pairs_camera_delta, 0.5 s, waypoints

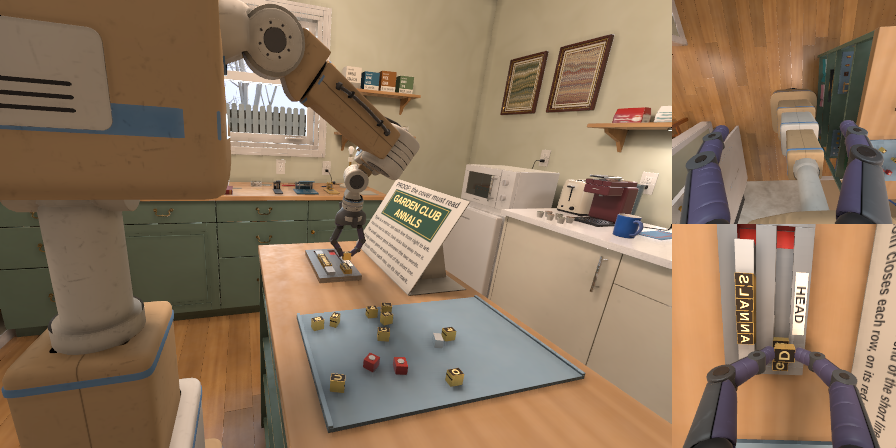R 33 87 959, -9 90 42, 96 -3 28, 18, tips 0 -17 146, 0 18 146. L -571 -239 772, -6 96 27, 96 -2 28, 126, tips 0 75 146, 0 -74 147. Base. Camera 416, 6 -96 -27

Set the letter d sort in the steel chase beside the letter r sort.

R: position x=-13 y=+19 z=+24 rotation rx=+0.5 ry=-0.1 rz=+0.1 grip=-16 thumb thumb_x=+0 thumb_y=+12 thumb_z=-5 index index_x=+0 index_y=-18 index_z=-7 | L: position x=+1 y=+0 z=+0 rotation rx=+0.0 ry=+0.0 rz=-0.1 | base forward=+0 left=+0 turn_left=+0.0
